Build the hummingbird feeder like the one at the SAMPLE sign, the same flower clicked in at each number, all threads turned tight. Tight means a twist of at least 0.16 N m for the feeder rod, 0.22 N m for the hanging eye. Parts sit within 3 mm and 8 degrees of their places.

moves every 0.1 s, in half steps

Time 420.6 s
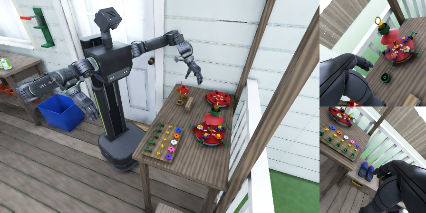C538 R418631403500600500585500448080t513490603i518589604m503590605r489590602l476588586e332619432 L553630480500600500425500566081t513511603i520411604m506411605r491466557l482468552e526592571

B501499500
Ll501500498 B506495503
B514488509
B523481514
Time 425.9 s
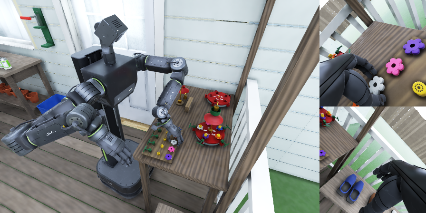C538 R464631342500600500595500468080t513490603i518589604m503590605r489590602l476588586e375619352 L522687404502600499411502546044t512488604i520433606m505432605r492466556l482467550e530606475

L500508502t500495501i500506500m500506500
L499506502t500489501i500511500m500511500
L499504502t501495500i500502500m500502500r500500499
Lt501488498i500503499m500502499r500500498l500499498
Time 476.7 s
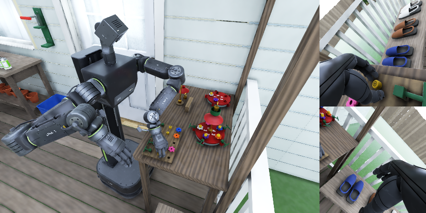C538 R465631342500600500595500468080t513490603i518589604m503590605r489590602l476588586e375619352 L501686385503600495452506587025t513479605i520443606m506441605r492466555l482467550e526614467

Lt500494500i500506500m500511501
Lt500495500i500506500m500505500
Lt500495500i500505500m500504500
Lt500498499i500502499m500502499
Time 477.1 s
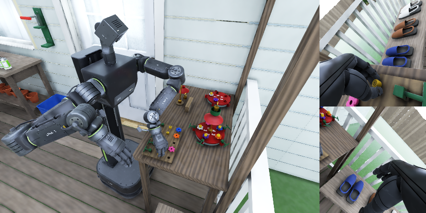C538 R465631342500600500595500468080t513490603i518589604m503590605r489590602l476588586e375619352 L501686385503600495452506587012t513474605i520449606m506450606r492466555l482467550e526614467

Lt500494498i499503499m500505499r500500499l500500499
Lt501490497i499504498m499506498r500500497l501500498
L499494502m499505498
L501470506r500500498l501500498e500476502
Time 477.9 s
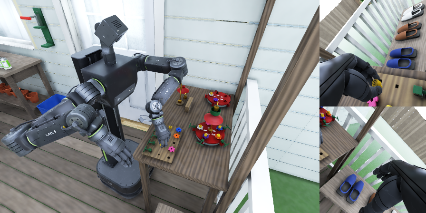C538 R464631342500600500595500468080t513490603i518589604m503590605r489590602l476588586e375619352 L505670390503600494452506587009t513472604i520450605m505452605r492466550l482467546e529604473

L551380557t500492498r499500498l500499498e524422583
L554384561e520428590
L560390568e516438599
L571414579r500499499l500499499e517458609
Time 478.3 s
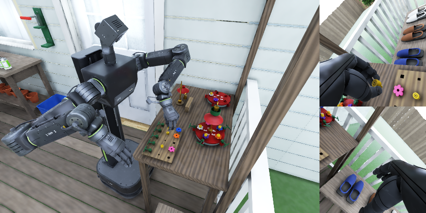C538 R464631342500600500595500468080t513490603i518589604m503590605r489590602l476588586e375619352 L515650401503600494452507587009t513472604i520450605m505452605r491466549l482466544e533591489

L580442591e517478619
L590476599e516498624
L593502603e514520622
L596518604r500499499l500499499e507528620
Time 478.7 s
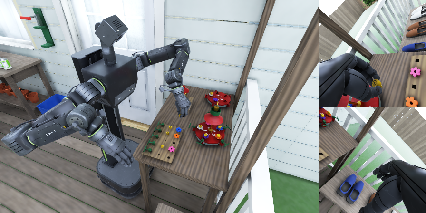C538 R465631342500600500595500468080t513490603i518589604m503590605r489590602l476588586e375619352 L532645418503600494452507587009t513472604i520450605m505452605r492465548l482465543e536590511

L596524604e500534615
L594524605e490532612
L594526607e484534603
L594524605e479532598
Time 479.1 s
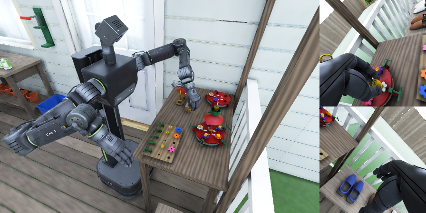C538 R465631342500600500595500468080t513490603i518589604m503590605r489590602l476588586e375619352 L549650436503600494452506587009t513472604i520450605m505452605r492465547l482465543e535596532

L594524605e476532586
L596524604e474530577
L596524604e475530564
L593524603e476526553
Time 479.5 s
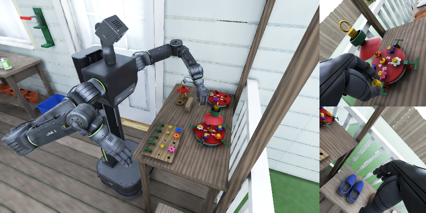C538 R465631342500600500595500468080t513490603i518589604m503590605r489590602l476588586e375619352 L567655455503600494452506587009t513472604i520450605m505452605r492465547l482465543e530601547

L593524603
L593522603
L596522604
L594522605t499492498r500499500
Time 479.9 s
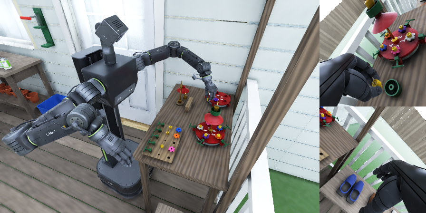C538 R465631342500600500595500468080t513490603i518589604m503590605r489590602l476588586e375619352 L584659473502600494452506587009t513472604i520450605m505452605r492465547l482465543e527607554

L593524603
L593524603
L590526597e512516483
L569534578
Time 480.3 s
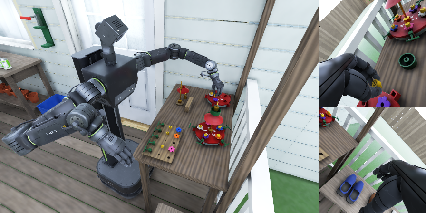C538 R465631342500600500595500468080t513490603i518589604m503590605r489590602l476588586e375619352 L601664492502600494452506587009t512473604i520450605m505452605r492464547l482465543e527611554

L545542551
L521534526
hold
Lt501493498i499503499m501502499
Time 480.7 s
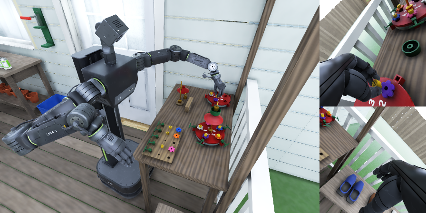C538 R465631342500600500595500468080t513490603i518589604m503590605r489590602l476588586e375619352 L605669496503600494452506587009t512473604i520450605m505452605r492464547l482465543e529614552

Lt501494498l501501501
Lr500501501
Li500503499
Ll500500501
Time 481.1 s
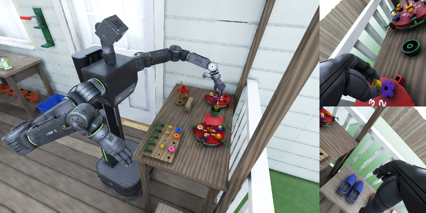C538 R465631342500600500595500468080t513490603i518589604m503590605r489590602l476588586e375619352 L605669496503600495452506587009t512473604i520450605m506451605r492465548l482466544e529613552

hold
L498498499
hold
hold
hold
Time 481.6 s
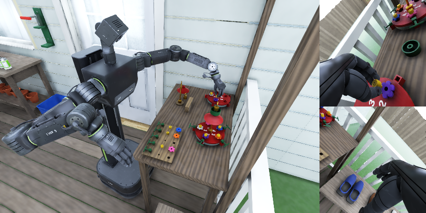C538 R465631342500600500595500468080t513490603i518589604m503590605r489590602l476588586e375619352 L605669496503600495452506587009t512473604i520450605m506451605r492465548l482465544e529613552

L494508501493500496500
L493518504486502493500
L493524504488500493500
L495522503493500496500
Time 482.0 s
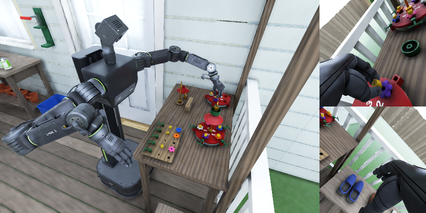C538 R465631342500600500595500468080t513490603i518589604m503590605r489590602l476588586e375619352 L604672496506599489452512587009t512473604i520450605m506451605r492465548l482465544e527616554

Lt502494499m499503499r500500501
L498504500
hold
hold
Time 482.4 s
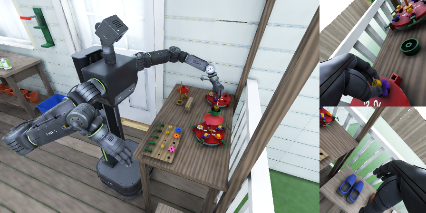C538 R465631342500600500595500468080t513490603i518589604m503590605r489590602l476588586e375619352 L604673496507599488452514587009t513473605i520450605m505452605r492465549l482465544e527616554

hold
L498508500
L498514500
L498512500
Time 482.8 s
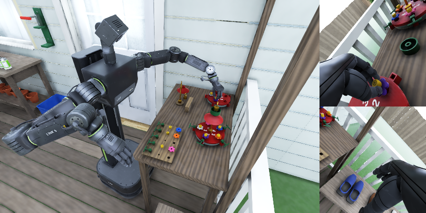C538 R465631342500600500595500468080t513490603i518589604m503590605r489590602l476588586e375619352 L604675496507599488452514587009t513473605i520450605m505452605r492465549l482465544e527617554

hold
Lt501493498i499504499r500500499
Lt501492498m500503499l500500499
Lt501492497i499505498r500499498
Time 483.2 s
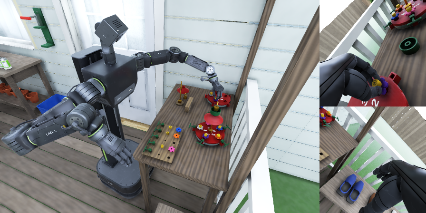C538 R465631342500600500595500468080t513490603i518589604m503590605r489590602l476588586e375619352 L604675496507599488452514587009t513472604i520450605m505452605r492465549l482465544e527617554

Lt500494498i499504499r500499499
Lt500498500i500501500m500501500r500500501
Lt500501500i500499500m500499500l500500501
Lt500501500i500499500m500498500
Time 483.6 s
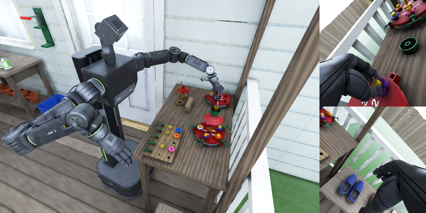C538 R465631342500600500595500468080t513490603i518589604m503590605r489590602l476588586e375619352 L604675496507599488452514587010t513473604i520449606m505451606r492465549l482465544e527617554

Lt500502500i500498500m500498500
Lt500503501i500497500m500497500
Lt500507501i500494500m500493500r500501501l500500501
Lt500514500i500490500m500488500r500500502l501501502
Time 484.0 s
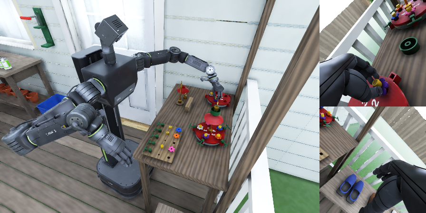C538 R465631342500600500595500468080t513490603i518589604m503590605r489590602l476588586e375619352 L604675496507599488452514587015t513474604i520445606m505447605r492465549l481465545e527617554

Lt500522500i500487500m500486500r499500503l500501502
Lt500523500r500500503
Lt500519500l500500501
Lt500501500m500498500r500500502l500500501
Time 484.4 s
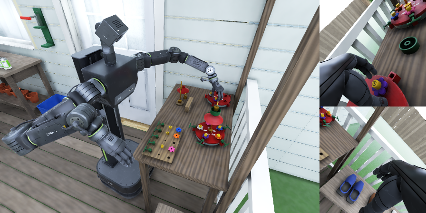C538 R465631342500600500595500468080t513490603i518589604m503590605r489590602l476588586e375619352 L604676496507599488452514587050t513496604i520433606m505433605r492465553l481466547e527617554

Lt500494500
Lt500492501l500500501
L496494499t500496500r500500501l501500501
L482476486500496500500t500498500l501500501
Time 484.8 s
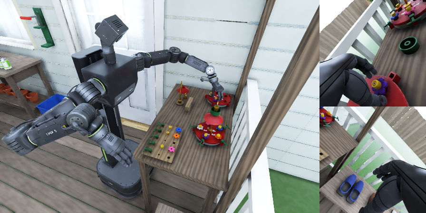C538 R465631342500600500595500468080t513490603i518589604m503590605r489590602l476588586e375619352 L604675496507599488452514587045t513490605i520432606m505433605r492465554l482466548e527617554

L465456465500492500500r500501501l500500501
L438454439502488501500l500500501
L415462416502484501500e489462513
L402472403503480503500
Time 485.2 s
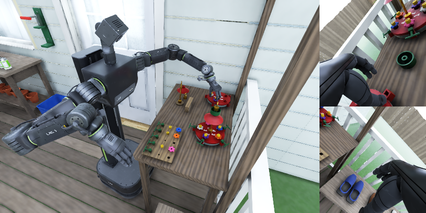C538 R465631342500600500595500468080t513490603i518589604m503590605r489590602l476588586e375619352 L595669487507599490446512583044t513489605i520432606m505433605r492466555l482467549e525612557

L399474399503480503500
L399476399503480503500
L399476399501480504500
L399478401501478504500
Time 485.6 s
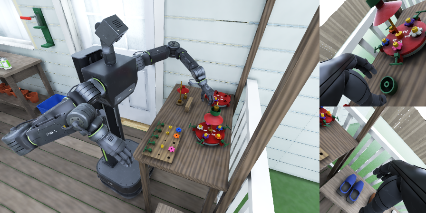C538 R465631342500600500595501468080t513490603i518589604m503590605r489590602l476588586e375619352 L577665468506600493436509576044t513489605i520432606m505433605r492466555l482466549e526607555

L399478399501478504500e535478440
L399484399501478504500e540474420
L401490399500478502500e542476403
L399496399501478504500e541480391
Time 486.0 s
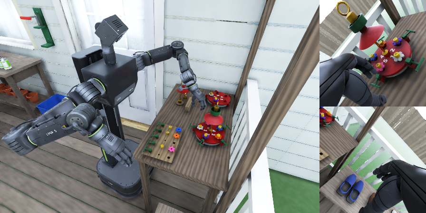C538 R465631342500600500595501468080t513490603i518589604m503590605r489590602l476588586e375619352 L559662450506600495426507567044t513489605i520432606m505433605r492466555l482466549e533603542

L399502401501478504500e537486374
L402520405501480504500e531496365
L407540407501482504500e519496353
L411562413501482504500e507496346
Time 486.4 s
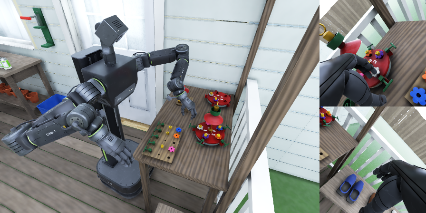C538 R465631342500600500595501468080t513490603i518589604m503590605r489590602l476588586e375619352 L541665432504600497418505557044t513489605i520432606m505433605r492466555l482466549e539601518

L416572420501482504500e492488341
L429566431500486502500e479486355
L444552448500488502500e477490388
L466530471e481496433
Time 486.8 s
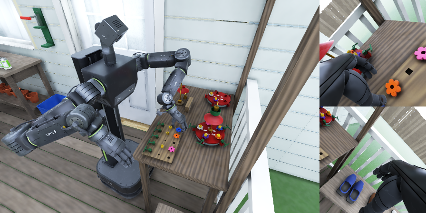C538 R464631342500600500595501468080t513490603i518589604m503590605r489590602l476588586e375619352 L528677419503600499412503548044t513489605i520432606m505433605r492466555l482466549e536599492

L485512489
hold
hold
hold
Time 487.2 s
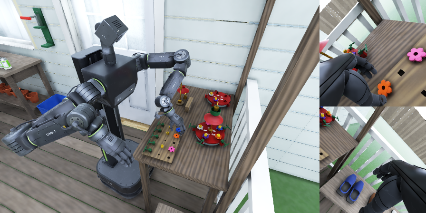C538 R465631342500600500595500468080t513490603i518589604m503590605r489590602l476588586e375619352 L526679417502600498412503547044t513489605i520432606m505433605r492466555l482466549e535599489

hold
hold
L501500504
L501500506
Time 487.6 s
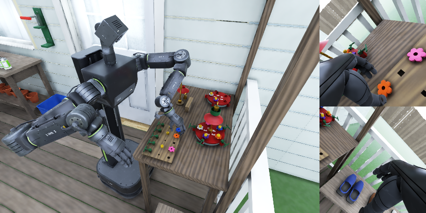C538 R464631342500600500595500468080t513490603i518589604m503590605r489590602l476588586e375619352 L526679417502600498412503547044t513489605i520432606m505433605r492466555l482466549e535599489

hold
hold
hold
L500516500
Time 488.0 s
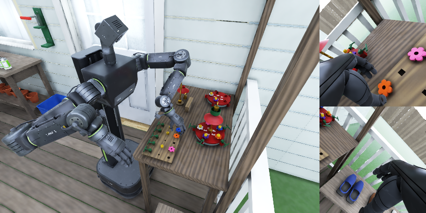C538 R465631342500600500595500468080t513490603i518589604m503590605r489590602l476588586e375619352 L526679417502600498412503547044t513489605i520432606m505433605r492466555l482466549e535599489

L500534500500500498500
L500544502
L500542502
L500528502
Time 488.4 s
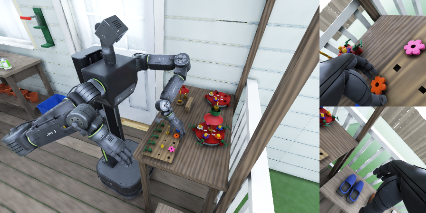C538 R465631342500600500595500468080t513490603i518589604m503590605r489590602l476588586e375619352 L527686417503600498412503547044t513489605i520432606m505433605r492466555l482466549e536604487

L499512502500500500500
hold
hold
hold
Lt500495500i500506500m500506500l500501501
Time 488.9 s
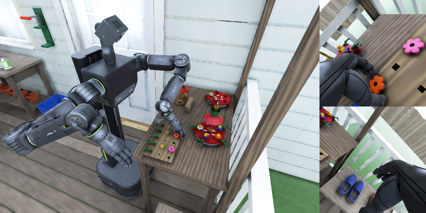C538 R464631342500600500595500468080t513490603i518589604m503590605r489590602l476588586e375619352 L526687417502600499412503547043t513489604i520433606m505433605r492466555l482467549e536605487

Lt500489500i500511500m500511500
Lt500495500i499502500m500502500
Lt501489499i499503499m500502499r500500498l501500498
Lt501489498i499504499m500503498
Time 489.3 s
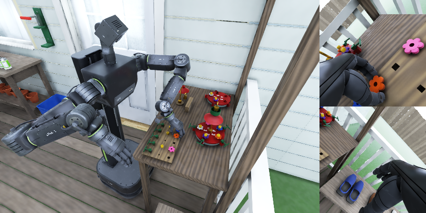C538 R464631342500600500595500468080t513490603i518589604m503590605r489590602l476588586e375619352 L526687417502600499412503547033t512484604i520438605m505438605r492466554l482467549e536605487

Lt501489498r500500498
L501490504t501488498i500506499m500505499r500500498l501500498
L503464505r500500498e498468507
L521438519m500505499r500500498l500500498
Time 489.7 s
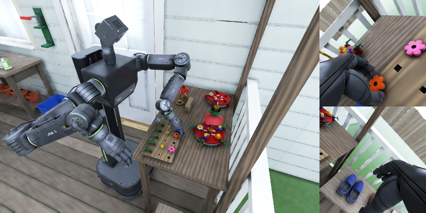C538 R465631342500600500595501468080t513490603i518589604m503590605r489590602l476588586e375619352 L527683417503600499412503547031t513482604i520439605m505439605r492466552l483467547e536604488

L550426543t500493499i499504499m500504499r500500498l500500498
L573426564t500492499i499505499r500500498
L587428577t501491498r500500498l500499498e505454614
L591430578t501489498i499506499m500505499r500499498e497456614
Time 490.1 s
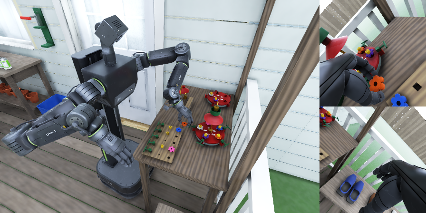C538 R465631342500600500595500468080t513490603i518589604m503590605r489590602l476588586e375619352 L540670428503600498412503547031t512482604i520439605m505439605r492466549l482467544e537594504

L591432578e490464612
L591438578t501489498r500499499l500499499e487476606
L594450582r500499499e487500606
L599470585e489524599
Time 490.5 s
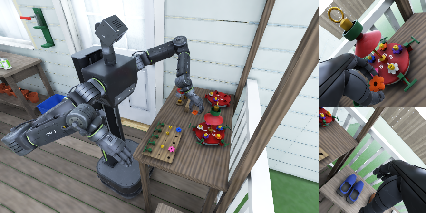C538 R464631342500600500595500468080t513490603i518589604m503590605r489590602l476588586e375619352 L557660442502600498412503547031t512482604i520439605m505439605r492465548l482466543e535590524

L604490588e489532587
L604504590e488540577
L604510590e488546567
L604512590e487538555
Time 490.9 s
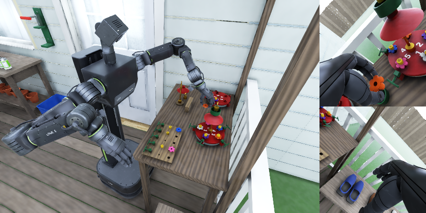C538 R465631342500600500595500468080t513490603i518589604m503590605r489590602l476588586e375619352 L576660458502600498412503547031t512482604i520439605m505439605r492465548l482465543e533597539

L604512590e487524540
L604512590
L604510590
L604510590
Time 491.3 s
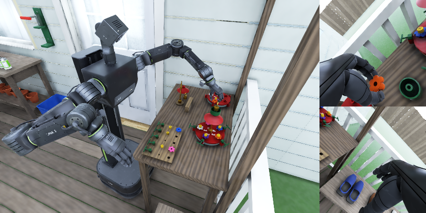C538 R465631342500600500595500468080t513490603i518589604m503590605r489590602l476588586e375619352 L596663474502600498412502547031t512482604i520439605m505439605r492465548l482465543e531601545

L604510590
L604510588
L603510586500502498500
L588518575e519528467
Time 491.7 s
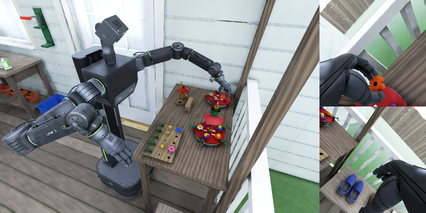C538 R465631342500600500595500468080t513490603i518589604m503590605r489590602l476588586e375619352 L615665490502600498412502548031t512482604i520439605m505439605r492465548l482465543e532606544

L563532555
L534534531
L514522513
hold
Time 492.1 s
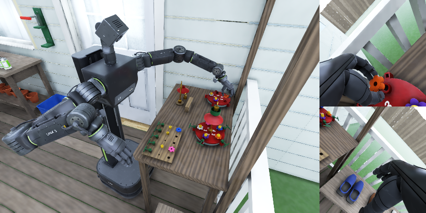C538 R465631342500600500595500468080t513490603i518589604m503590605r489590602l476588586e375619352 L621670496502600498412503548031t512482604i520439605m505439605r492465548l482465543e535610540

Lt500492499i500504499m500503499r499499499
L498500499
hold
L500508498502500501500r500500501
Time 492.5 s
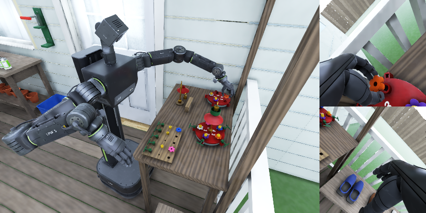C538 R465631342500600500595500468080t513490603i518589604m503590605r489590602l476588586e375619352 L622670495503600498412503548031t512483605i520439605m505439605r491464547l482465543e535611540

L499520496503500503500
L499528496503500505500
L500526498
L500520498
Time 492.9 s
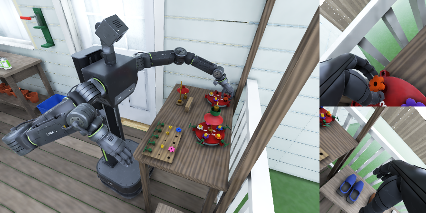C538 R465631342500600500595500468080t513490603i518589604m503590605r489590602l476588586e375619352 L622675495500600500412500548031t512483605i520439605m505439605r491464548l482465543e536613537

L498514500
L498510500
Lt502491498
hold
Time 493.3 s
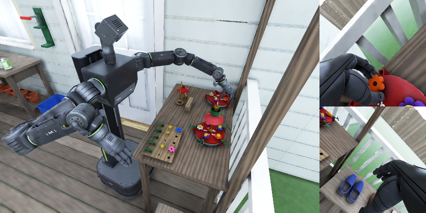C538 R464631342500600500595500468080t513490603i518589604m503590605r489590602l476588586e375619352 L622677495500600500412500548031t512483604i520439605m505440605r491464548l482465543e536614536

L500498500t503489498r500500499
Lt503488498i499505500m500504500
L498498500m500504499
Lt501489498i499504499m500503499
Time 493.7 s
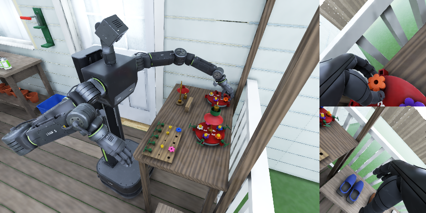C538 R465631342500600500595500468080t513490603i518589604m503590605r489590602l476588586e375619352 L622677495500600500412500548029t513482604i520438606m505442605r491464547l482465543e536614536

Lt500493499m500500499
Li499506499
hold
Lm500501500
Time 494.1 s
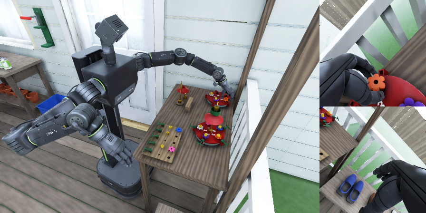C538 R465631342500600500595500468080t513490603i518589604m503590605r489590602l476588586e375619352 L622677495500600500412500548030t512482604i520438606m505441604r491464547l482465543e536614536

hold
L496498501
hold
Lt501491498i499508499m500502500
